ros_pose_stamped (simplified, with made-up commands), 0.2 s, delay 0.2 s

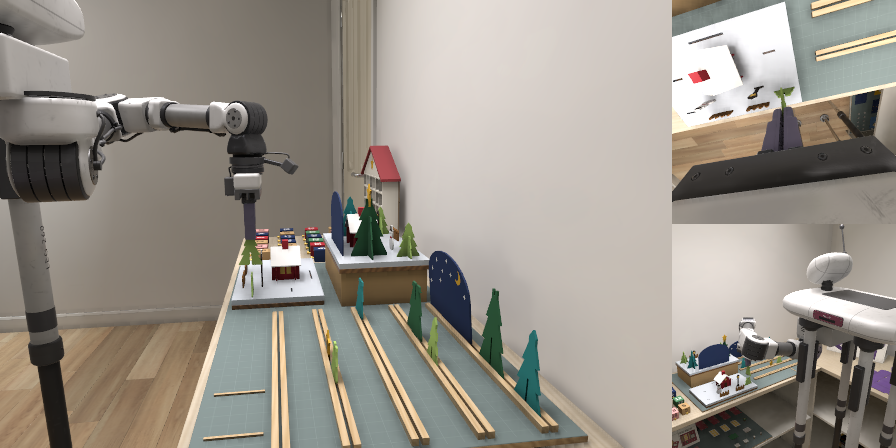R 524 156 156, 0 -1 -100, -1 -100 1, 3. Base. Camera 571 -772 334, 13 98 -17, 99 -14 -1
pose: {position: {x: 0.5245, y: 0.1556, z: 0.1557}, orientation: {x: 1.000, y: -0.005, z: -0.002, w: 0.003}}
gripper: {position: 0.0026}
base: {forward: 0.0000, left: 0.0000, turn_left: 0.000}

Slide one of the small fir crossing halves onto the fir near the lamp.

pose: {position: {x: 0.5245, y: 0.1552, z: 0.1434}, orientation: {x: 1.000, y: -0.006, z: -0.002, w: 0.002}}
gripper: {position: 0.0000}
base: {forward: 0.0001, left: 0.0000, turn_left: 0.000}
